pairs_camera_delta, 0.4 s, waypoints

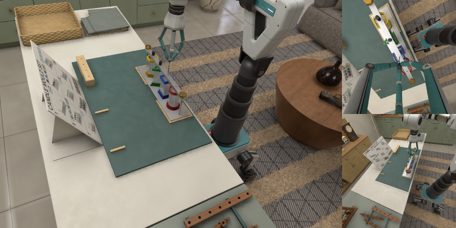R -5 -241 1119, -12 71 69, 86 43 -29, 8, tips 0 -9 199, 9 6 198, -10 6 198. Base. Camera 1664, 10 -68 -73

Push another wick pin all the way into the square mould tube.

position x=-7 y=+45 z=+48 grip=+2 thumb thumb_x=+0 thumb_y=+15 thumb_z=-6 index index_x=-20 index_y=-11 index_z=-9 middle middle_x=+22 middle_y=-13 middle_z=-11 | base forward=+0 left=+0 turn_left=+0.0
